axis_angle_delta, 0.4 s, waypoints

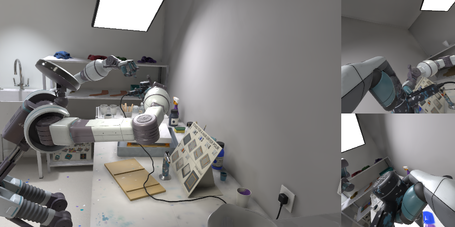R 726 88 1166, -36 80 -49, 90 43 3, 62, tips 17 16 153, 30 98 154, 5 99 155. L 658 121 1292, 28 -68 -68, -27 62 -73, 0, tips 30 -55 100, 26 -61 154, 9 -54 93. Base. Camera -20 -1553 1560, 49 83 -27, 87 -49 8

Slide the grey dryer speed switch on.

right position: 1.4 1.6 1.1; rotation: 0.55 0.55 -0.63 2.5; gripper: 4.7; thumb: 0.9 4.7 -1.2; index: -0.1 -3.0 -0.7; middle: 0.1 -2.0 -0.5
left position: -2.5 -5.6 -0.1; rotation: -0.84 -0.53 0.11 2.7; thumb: 0.0 0.0 0.0; index: 0.0 0.0 0.0; middle: 0.0 0.0 0.0
base: 0.0 0.0 0.0
